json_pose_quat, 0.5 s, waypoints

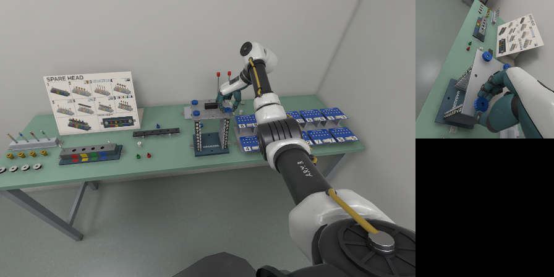R 585 -412 244, 0 0 -100, 55 83 0, 22, tips 15 28 124, 24 65 125, 7 65 125, -10 40 65, -22 39 59. Base. Head -28 45. Camera 69 -43 713, 62 -33 -71, -47 -88 0
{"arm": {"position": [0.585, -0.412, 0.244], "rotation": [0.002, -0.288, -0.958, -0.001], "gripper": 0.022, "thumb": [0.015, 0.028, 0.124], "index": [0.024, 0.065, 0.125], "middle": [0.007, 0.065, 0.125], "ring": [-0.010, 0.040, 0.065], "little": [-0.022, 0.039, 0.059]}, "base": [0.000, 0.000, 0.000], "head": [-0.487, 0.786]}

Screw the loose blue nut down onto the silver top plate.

{"arm": {"position": [0.584, -0.411, 0.244], "rotation": [0.003, -0.655, -0.755, 0.000], "gripper": 0.005, "thumb": [0.017, 0.043, 0.120], "index": [0.023, 0.057, 0.124], "middle": [0.005, 0.057, 0.122], "ring": [-0.010, 0.040, 0.059], "little": [-0.021, 0.040, 0.055]}}
